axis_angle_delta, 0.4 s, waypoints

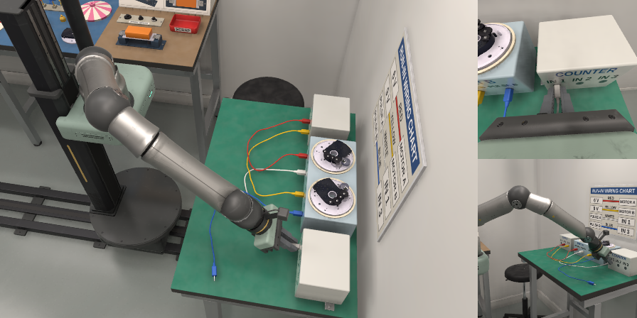R 684 -392 50, 69 0 -72, -1 -100 0, 12. Camera 616 -885 1042, -9 60 -79, 99 16 0

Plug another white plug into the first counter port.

position: 0.0 0.0 -0.1; rotation: -0.30 -0.61 0.74 0.5; gripper: 2.7
